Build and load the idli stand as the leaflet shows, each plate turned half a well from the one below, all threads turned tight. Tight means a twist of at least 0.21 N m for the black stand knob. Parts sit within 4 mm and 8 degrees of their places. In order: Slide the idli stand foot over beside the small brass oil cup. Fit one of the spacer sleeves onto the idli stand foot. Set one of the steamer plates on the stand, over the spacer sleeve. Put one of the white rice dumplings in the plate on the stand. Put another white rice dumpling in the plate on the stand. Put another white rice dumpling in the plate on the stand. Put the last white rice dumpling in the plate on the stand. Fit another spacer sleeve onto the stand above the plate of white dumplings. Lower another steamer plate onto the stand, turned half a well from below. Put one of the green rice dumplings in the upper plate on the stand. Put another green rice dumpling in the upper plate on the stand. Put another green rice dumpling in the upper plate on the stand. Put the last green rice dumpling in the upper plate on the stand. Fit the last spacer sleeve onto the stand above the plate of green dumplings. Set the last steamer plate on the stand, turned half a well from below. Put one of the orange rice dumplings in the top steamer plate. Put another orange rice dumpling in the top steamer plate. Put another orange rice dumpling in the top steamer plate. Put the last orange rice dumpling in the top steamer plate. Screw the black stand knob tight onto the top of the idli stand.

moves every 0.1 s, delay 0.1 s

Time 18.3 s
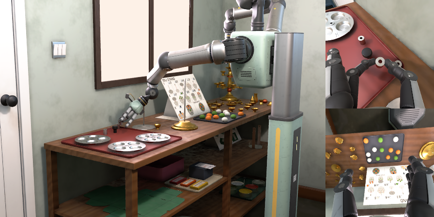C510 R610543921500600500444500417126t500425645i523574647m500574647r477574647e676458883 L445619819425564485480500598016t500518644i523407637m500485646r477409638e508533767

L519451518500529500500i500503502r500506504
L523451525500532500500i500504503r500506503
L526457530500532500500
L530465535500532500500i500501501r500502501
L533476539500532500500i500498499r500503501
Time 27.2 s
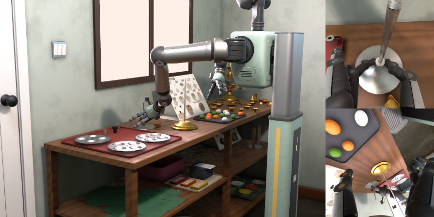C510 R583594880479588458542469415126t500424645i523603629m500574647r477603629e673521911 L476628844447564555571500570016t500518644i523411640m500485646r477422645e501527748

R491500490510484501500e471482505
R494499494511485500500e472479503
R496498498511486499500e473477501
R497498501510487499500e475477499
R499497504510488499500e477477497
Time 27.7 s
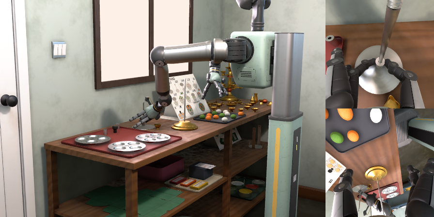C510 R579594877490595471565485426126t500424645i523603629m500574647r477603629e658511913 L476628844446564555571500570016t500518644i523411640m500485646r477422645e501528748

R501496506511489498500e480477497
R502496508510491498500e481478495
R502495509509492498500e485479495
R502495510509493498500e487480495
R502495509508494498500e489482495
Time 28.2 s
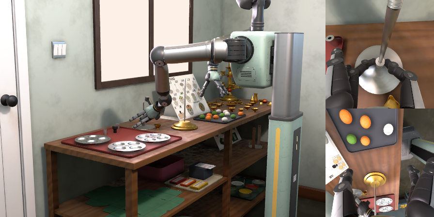C510 R579593882497599487578495437126t500424645i523603629m500574647r477603629e649499911 L476628844447564555572500570016t500518644i523411640m500485646r477422645e501527748

R502495509507495499500e491484495
R503495508506496499500e493487495
R503496506505497499500e493490496
R502496504504498499500e494492497
R501497502502498499500e495494498
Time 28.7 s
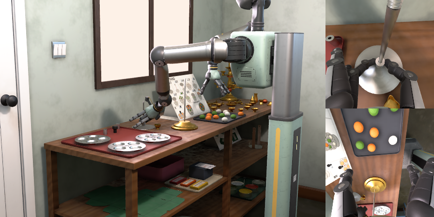C510 R581591887499600498582500443126t500424645i523603629m500574647r477603629e646491909 L476628844447564555572500570016t500518644i523411640m500485646r477422645e501527748

R501498501
R501499500501500500500
hold
hold
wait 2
R500499498
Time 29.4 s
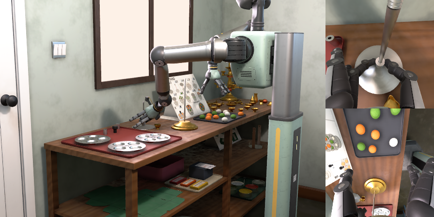C510 R581590888500600500583500444126t500424645i523603629m500574647r477603629e645489908 L476628844447564555572500570016t500518644i523411640m500485646r477422645e501527748

R501498498
hold
hold
hold
Rt500503500m500497500 L500500499t500492497m500514495
Rt500507500m500494500 L500501499t500499500m500501500
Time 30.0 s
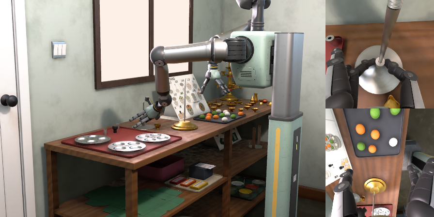C510 R581590887500600500583500444126t500425645i523603629m500574647r477603629e645489908 L476628844447564555572500570016t500519644i523411640m500485646r477422645e501527748

Rt500509500m500491500 L501500499t500501500m500499500
R500500496t500510500m500490500
R499500485t500510500m500490500 L500499499t500501500m500500499
R497499471t500508500m500489500 L501497497m500499500
R495498456t500506499m500489499 L508489489t500504500m500496500e497500485
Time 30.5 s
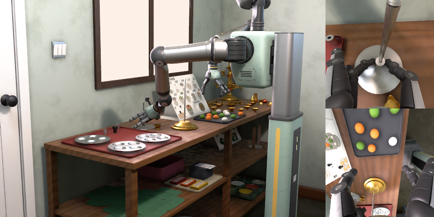C510 R581590885500600500583500444106t500437646i523603629m500561647r477603629e644489908 L476629844447564555572500570020t500520645i523411640m500483646r477422645e501528748

R494498446t500506499m500489499 L515482480499498500500t500509500i500493495m500490500r500488494e496500476
R495499447t500506500m500490500 L516484475497490496500t500512500i500490492m500488500r500486492
R496499452t500507500m500494500e464492487 L514488476494482492500t500513500i500491493m500488500r500486492
R494501454t500508500m500494500e462493484 L512491475493477490500t500512500i500493494m500488500r500487491e504506513
R490503453t500509500m500495500e456496480 L511493472493473489500t500512500i500493494m500488500r500489492e504507521
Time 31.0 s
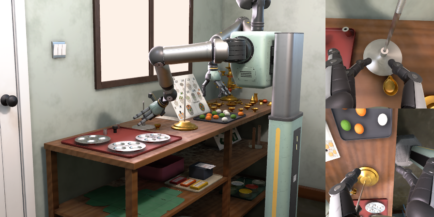C510 R577590859500600501583500444083t500445645i523603629m500546647r477603629e627485902 L482622834444570544561499579042t500531645i523405636m500471647r477409638e500528740

R484507450t500509499e450500475 L509494468493471488500t500508500i500493494r500493494e506507522
R477512451t500499500m500496500e446506471 L509494466494469487500i500496496e504494524
R470517455t500508500i500498502m500482498r500498502e448513469 L509494464496469486500i500496496r500498498e504479521
R464522462t500499500i500500499m500499500r500500499e452519469 L508494465497469485500i500498498r500496497e502471513
R461525467t500503500e457521468 L509494464498469485500e499469504
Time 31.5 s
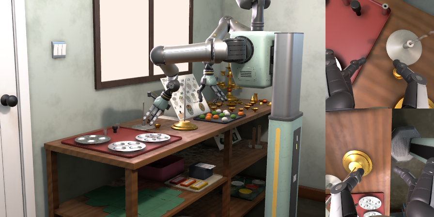C510 R567595834500600501583500444066t500453645i523602630m500537646r477602630e600486888 L487620817448585509514499599064t500541645i523399630m500460647r477400632e501525749

R460526471t500504500e462522468 L508494464500469485500r500498498e499470495
R460527472t500503500i500502498m500504500r500502498e466524468 L508494464502469485500e498471485
R460526472i500502498r500502498e469525467 L508494464505469485500e498477475
R464523475e475522469 L508495464506471486500e496489463
R472518481 L507495467506474488500
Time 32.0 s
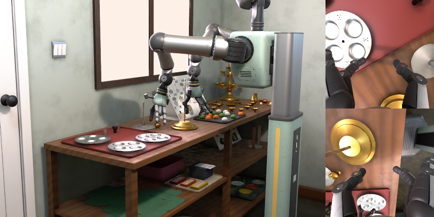C510 R544610818501600500583499444065t500457645i523599633m500540646r477599633e579498869 L491617797475596489458499591065t500542645i523397629m500460647r477398629e500510743

R482512487i500502498r500502498 L506496475505480491500
R492505494 L505497487503489496500
hold
Ri500503498r500503498
hold
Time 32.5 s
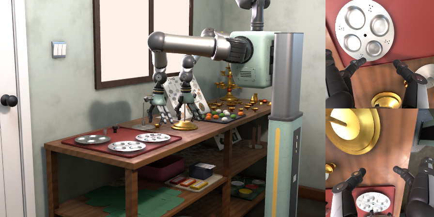C510 R535616811501600500583500444065t500457645i523596634m500540646r477596634e573504861 L494616786490599492434499575065t500542645i523397629m500460646r477398629e499510728

Ri500504497r500504497
Ri500505496r500505496
B500504500
B500511500
B500521500
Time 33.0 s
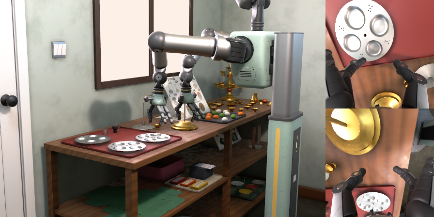C510 R535616811500600500583500444065t500457645i523602630m500540646r477602630e572504860 L493616786490599492434500575065t500542645i523397629m500460646r477398629e498510726

B499531500
B499540500
B499547500
B499554500
L500500499 B499557500
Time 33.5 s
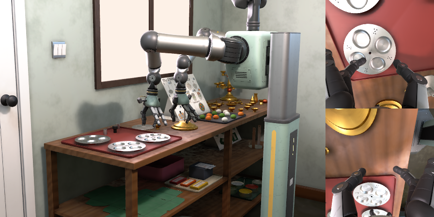C510 R526616797500600500583500444065t500457645i523603629m500540646r477603629e563504846 L484616771490599491434500575065t500542645i523397629m500460647r477398629e489510713

B499562500
B498564499
B498564500
B499562500
B499561500
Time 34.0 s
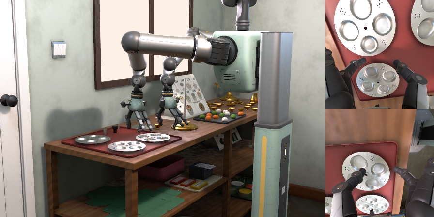C510 R507616768500600500583500444065t500457645i523603629m500540646r477603629e545504818 L466616743490599492434500575065t500542645i523397629m500460647r477398629e471510685

B499557500
B499551500
B499545500
B499537500
B499530500
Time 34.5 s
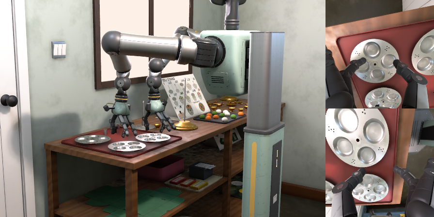C510 R491616743500600500583500444065t500457645i523603629m500540646r477603629e530503794 L450616718490599492434500575065t500542645i523397629m500460646r477398629e455510660

B499520500
B500509500
hold
hold
hold
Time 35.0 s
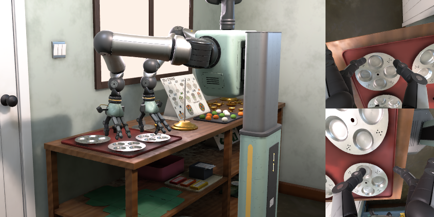C510 R486616736500600500583500444065t500457645i523603629m500540646r477603629e525503786 L445616710490599492434499575065t500542645i523397629m500460646r477398629e450510653

hold
hold
hold
hold
hold
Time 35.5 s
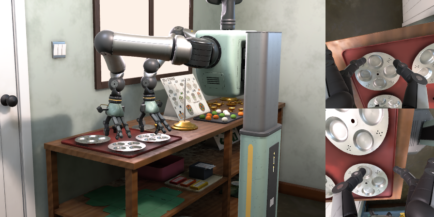C510 R486616736500600500583500444065t500457645i523603629m500540646r477603629e524504785 L445616710490599492434500575065t500542645i523397629m500460646r477398629e450510652

R494500507 L505501491504489497500
R485501512 L507504482507480493500
R478503516 L506510481507482494500
R476506518 L505513486505488496500
R483509515 L504509493502494498500
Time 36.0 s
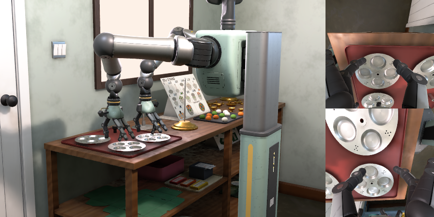C510 R479617741500600500583500444065t500457645i523603629m500540646r477603629e524505785 L447619704498600499419499558065t500542645i523397629m500460646r477398629e451515639

R491511510 L503502499
R497508505
R500502501500499501500
hold
hold
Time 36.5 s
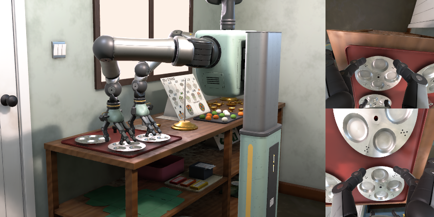C510 R475621745500600500583500445065t500457645i523603629m500540646r477603629e523508785 L448621703500600500417500555065t500542645i523397629m500460647r477398629e451515638

hold
hold
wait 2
R502499501 L502499501
L502498501
R502499501
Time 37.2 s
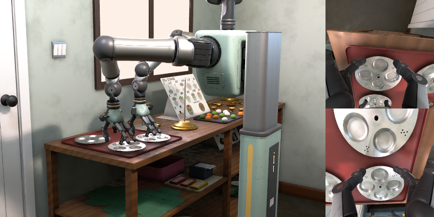C510 R475621745500600500583500445065t500457645i523603629m500540646r477603629e523508785 L448621703500600500417500555065t500542645i523397629m500460647r477398629e451515639

hold
hold
hold
R499506501499501499500 L499509500500500499500
R498513501499501498500 L497519499499501498500
R498517500 L499521500
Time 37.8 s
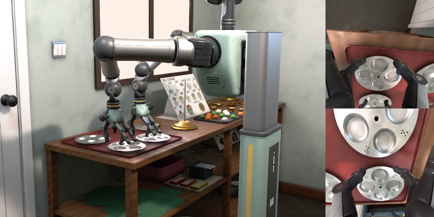C510 R475623745501600499583499444065t500457645i523603629m500540646r477603629e523510784 L447624703501600500417501555065t500542645i523397629m500460646r477398629e451517640

R499517499 L501518502
R500514498 L503514502
R500510498 L503510502
R500506498 L502505502
R500503499 L502503502
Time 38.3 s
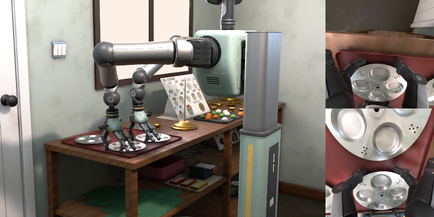C510 R474630745502600499583498444065t500457645i523603629m500540646r477603629e521515782 L447632704502600499417502556065t500542645i523397629m500460646r477398629e450521642

R499501497e498508500 L504501504
R498499495e498510499 L505500505
R498499495499500500500e498507498 L505500505501500499500
R498499496498500501500e499504501 L505500505502500498500
R500499497495500503500t500501500e504502511 L504499503504500496500
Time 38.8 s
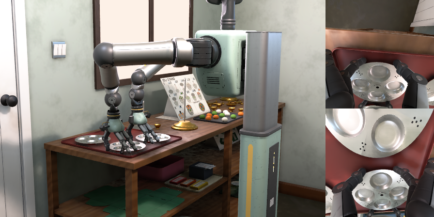C510 R472631743502600499583498444065t500457645i523603629m500540646r477603629e521518781 L448633706501600500417501556065t500542645i523397629m500460646r477398629e450522643

R501497498493500505500 L504497503507500495500
R500495498491501506500 L503496503509500494500
R500494498490501507500 L502495503510501493500m500501500e503500482
R500495497489500508500i500499501m500498500r500499501 L502495502510501493500
R500495497489500508500i500498502r500498502 L503495502510500493500i500501501m500502500r500501501
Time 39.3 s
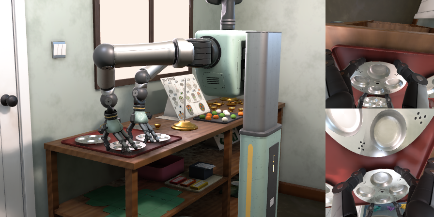C510 R472630743494599487582497444067t500457645i523603629m500542646r477603629e526519792 L449632706510599512417502556068t500543645i523397629m500458647r477398629e452523635

R500496497489500507500 L503496502511500493500i500502502r500502502
R500496498490500507500 L502496502511500494500i500503503
R500497499490501507500 L502497501510500494500r500502502
R500496499489501507500 L502496501510500493500i500501501r500501500
R500496499489500507500 L502496501510500493500
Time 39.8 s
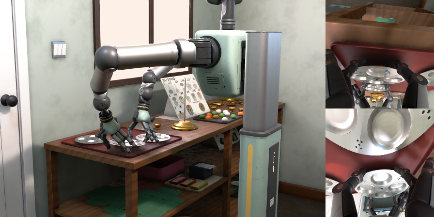C510 R472629742482593469583498444067t500457645i523601631m500542646r477601631e535523806 L449630707522593529417502555067t500544645i523399631m500459647r477399631e455525624

R500496499490500507500 L502496502510500494500
R500495498491500506500 L503496502509501495500
R500494498493500505500 L503495501507501496500
R500489498 L503489502503500498500
R500483498500500500500 L504484502499500500500
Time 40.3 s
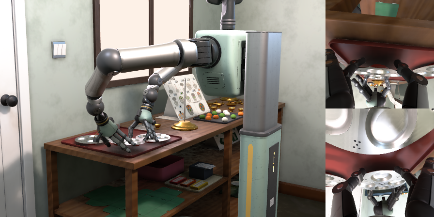C510 R472627742472585455583498444067t500457645i523601631m500542646r477601631e543528814 L449629707531585544417502556067t500544645i523400631m500459647r477404635e457527618

R500478498504500498500e492479494 L504479502496501503500
R499474499506500496500 L503476503494501504500
R497472504 L501473508495501503500
R495472512 L499472516e493487514
R492475525 L496476528e489488524
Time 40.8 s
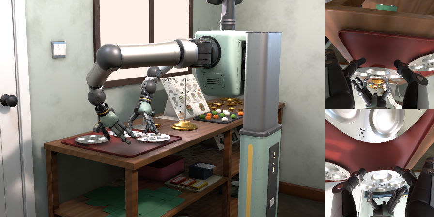C510 R471617743476588460583498444068t500457645i523601631m500543646r477601631e542518813 L449618708528588539417502556067t500544645i523400631m500459647r477404635e457522618

R488479535 L492479538e488491535
R486481540 L490481544e486493540
R486482541 L490483544e488494542
R486482540 L490483543e490494542
R486482540 L491482543e492493543
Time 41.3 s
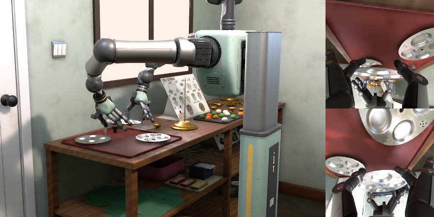C510 R466607761476588460583497444068t500457645i523601631m500543646r477601631e547511817 L443608726528588538417502556067t500544645i523400631m500459647r477404635e452517634

R487482541 L491482544e494493545
R486481542 L491482545e496493547
R486482542 L491483545e499492549
R486482541 L490482545
R486482540 L491483544
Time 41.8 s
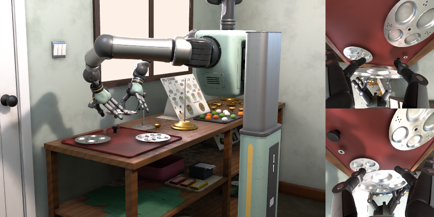C510 R459598784476588460583497444068t500457645i523601631m500543646r477601631e549506818 L436600749528588538417502556067t500544645i523400631m500459647r477404635e450513656

R486482540 L491482544
R487482540 L491483543
R487482538 L492484541
R489485532 L494486536
R491488523 L496488527
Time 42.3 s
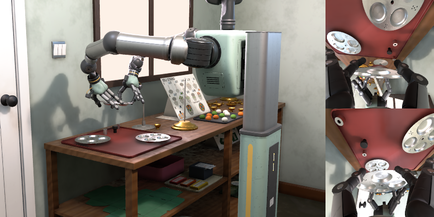C510 R452590806476588459583497444068t500457645i523601631m500543646r477601631e544504813 L429592771528588538417502556067t500544645i523400631m500459647r477404635e455510683

R495492511 L500492514
L503496505
hold
hold
hold
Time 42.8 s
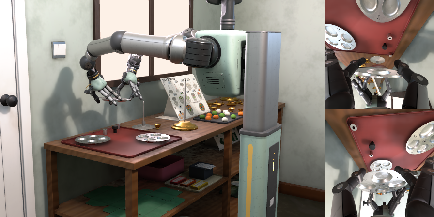C510 R450588813476588460583497444068t500457645i523601631m500544646r477601631e541505810 L426589778527588538417502555067t500544645i523400631m500459647r477404635e460510694

L505499501
hold
hold
B500499500
B500493500
B500482500
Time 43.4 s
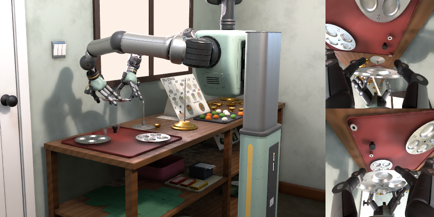C510 R450588813476588460583497444068t500457645i523601631m500544646r477601631e541505810 L426589778527588538417502555067t500544645i523400631m500459647r477404635e460510694

B500468501
B499456501
B499447500
B499441500
B500438501
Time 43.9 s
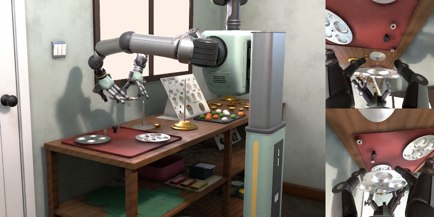C510 R460588828476588460583497444068t500457645i523601631m500544646r477601631e551505825 L437589793527588538417502555067t500544645i523400631m500459647r477404635e471510709

B499438501
B499439500
B499445500
B500452500
B500463500
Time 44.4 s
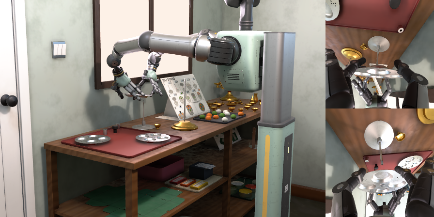C510 R479588855476588460583497444068t500457645i523601631m500544646r477601631e570505853 L456589820527588538417502555067t500544645i523400631m500459647r477404635e490510736

B500475500
B500488500
hold
hold
hold
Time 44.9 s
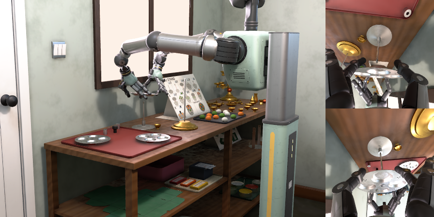C510 R485588865476588460583497444068t500457645i523601631m500544646r477601631e576505862 L462589830527588538417502555067t500544645i523400631m500459647r477404635e496510745

hold
hold
hold
hold
hold
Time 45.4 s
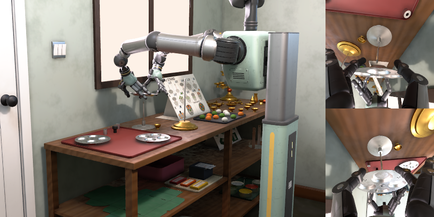C510 R485588865476588460583497444068t500457645i523601631m500544646r477601631e576505862 L462589830527588538417502555067t500544645i523400631m500459647r477404635e496510745

hold
hold
hold
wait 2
R500497497501500500500 L505500500501500499500
R500497496504500498500 L506505498503500498500
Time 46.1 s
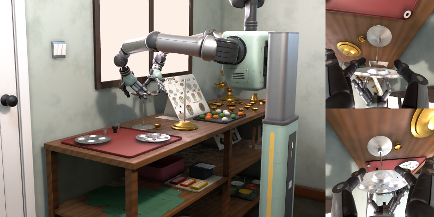C510 R485588865476588460583497444068t500457645i523601631m500544646r477601631e576505862 L462589830527588538417502555067t500544645i523400631m500459647r477404635e496510745

R500498494506499496500 L508511496506499496500
R500498493507498495500 L508513495508499495500
R499498492507498496500 L507512496507499495500
L506506499504500497500
R501498497502500499500 L506501501
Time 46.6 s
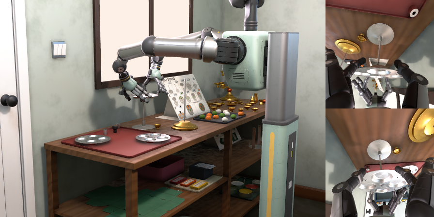C510 R485588864483593468585498447069t500457645i523601631m500544646r477601631e572502857 L463594828532582547415502553067t500544645i523400631m500459647r477404635e491516736

hold
hold
hold
hold
R502504499 L505505503
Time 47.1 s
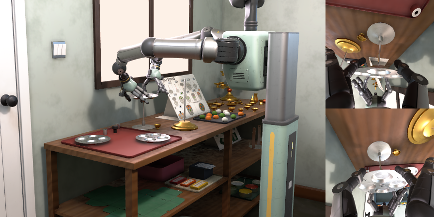C510 R485588864484594470585497447069t500457645i523601631m500544646r477601631e571502855 L464594828532581549415502553067t500544645i523400631m500459647r477404635e491517735

R503509501499501501500 L507510505
R503511501 L507512505
R501509499 L505509503
R500508497 L505509501
R500507496 L504507500
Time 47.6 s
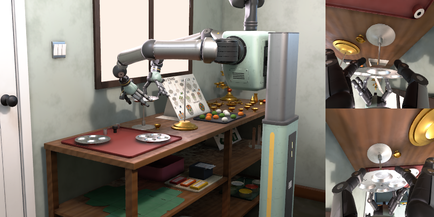C510 R486593865483594469584497447069t500457645i523601631m500544646r477601631e571505857 L464600829533581548415502553067t500544645i523400631m500459647r477404635e492520737

R500506496 L504507501
R500506497 L505506501
R500504497 L505504501
hold
hold
